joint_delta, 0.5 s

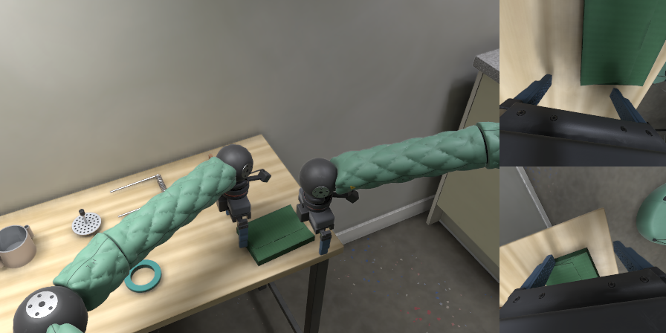R joints 114 56 -121 119 -89 75 -18, 684 -298 31, 6 -5 -100, -97 21 -7, 110. L joints 90 12 -92 83 92 -92 -31, 801 -138 31, -6 6 -100, -97 21 7, 110. Torso joints 511. Base. Camera 84 209 1005, 63 -35 -69, -50 -86 -3

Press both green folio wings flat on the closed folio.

R500500501499502502499500 L501500501500500500500500 B500500500
